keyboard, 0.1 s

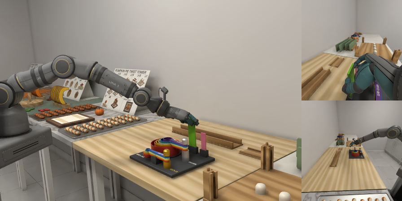R 139 319 1136, 59 69 42, 60 -3 -80, 19, tips 13 17 91, 14 61 92, 5 38 53. Base. Camera 444, -1 19 98, 100 6 0

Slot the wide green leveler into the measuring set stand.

> f2 x15
